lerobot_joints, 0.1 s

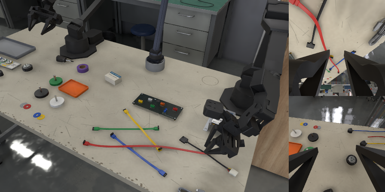R joints -12 -61 151 19 40 148, 287 -476 202, 79 4 -61, 14 -98 11, 66. L joints -7 9 113 39 58 -106, 452 410 86, 16 -52 -84, 97 22 5, 25. Camera 948 469 659, -68 -38 -63, -49 87 1
{"right_j1.pos": -12.2, "right_j2.pos": -60.7, "right_j3.pos": 150.7, "right_j4.pos": 18.8, "right_j5.pos": 40.3, "right_j6.pos": 147.8, "right_grip.pos": 100, "left_j1.pos": -7.3, "left_j2.pos": 9.2, "left_j3.pos": 112.5, "left_j4.pos": 38.9, "left_j5.pos": 58.5, "left_j6.pos": -106.3, "left_grip.pos": 38}

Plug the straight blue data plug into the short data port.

{"right_j1.pos": -12.2, "right_j2.pos": -60.7, "right_j3.pos": 150.7, "right_j4.pos": 18.8, "right_j5.pos": 40.3, "right_j6.pos": 147.8, "right_grip.pos": 100, "left_j1.pos": -3.1, "left_j2.pos": 16.8, "left_j3.pos": 101.3, "left_j4.pos": 37.8, "left_j5.pos": 61.9, "left_j6.pos": -108.7, "left_grip.pos": 38}
